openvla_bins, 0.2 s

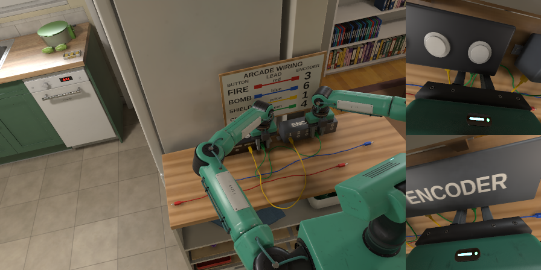R 519 -6 1435, 13 72 68, 98 -21 4, 32. L 273 50 1426, 14 73 67, 97 -22 3, 32. Base. Camera 1130, -13 -69 -72

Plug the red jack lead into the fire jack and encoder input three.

128 126 120 132 130 131 74 128 125 117 131 124 124 74 128 128 128
